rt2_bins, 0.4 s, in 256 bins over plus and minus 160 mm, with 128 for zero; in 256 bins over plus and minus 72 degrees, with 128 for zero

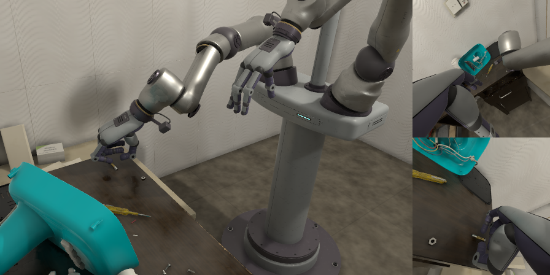R 762 -56 759, -2 -19 -98, 95 -31 4, 3, tips 17 34 113, 25 69 114, 6 37 98, -11 31 88. L 517 180 971, 0 0 -100, -100 0 0, 106, tips 17 12 136, 28 -115 137, 6 -116 138, -18 -116 134. Camera 1171 747 1340, -58 -65 -49, -76 65 5

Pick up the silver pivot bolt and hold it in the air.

0 129 127 127 128 128 128 249 128 128 128 128 128 128 128 128 128 128 128 128 128 128 128 128 128 128 0 128 128 128 128 128 128 128 128 128 128 128 128
